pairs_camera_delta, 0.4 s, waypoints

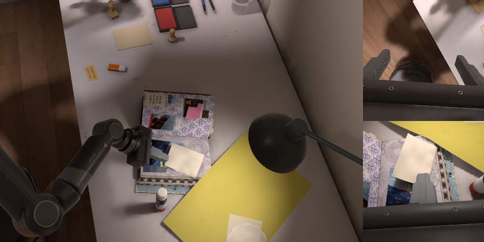R -53 109 1355, 69 37 62, -4 87 -48, 0. L -453 -489 1472, -4 37 93, 92 38 -11, 110. Camera 2083, 7 -48 -87

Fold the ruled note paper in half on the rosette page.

R: position x=+53 y=+23 z=+6 rotation rx=-0.5 ry=+4.3 rz=+6.4 grip=+1 | L: position x=+0 y=+0 z=+0
